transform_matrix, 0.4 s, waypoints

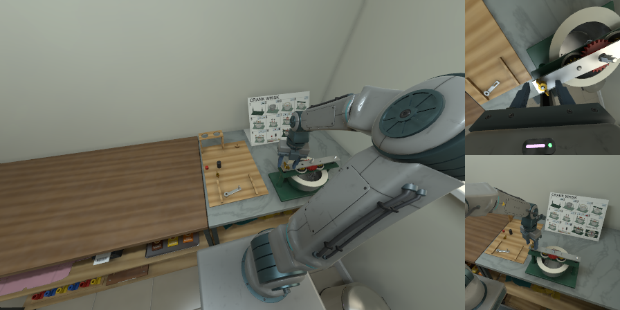R 373 -210 178, 0 0 -100, -40 -92 0, 52. Base. Head -14 46. Camera 2 130 696, 68 -17 -72, -25 -97 0
matrix: 0.917 -0.398 0.000 0.373 -0.398 -0.917 0.001 -0.210 -0.001 0.000 -1.000 0.178; gripper: 0.052
base: 0.000 0.000 0.000
head: -0.248 0.799

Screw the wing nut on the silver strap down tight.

matrix: 0.917 -0.398 0.000 0.373 -0.398 -0.917 -0.001 -0.210 0.001 0.000 -1.000 0.177; gripper: 0.012
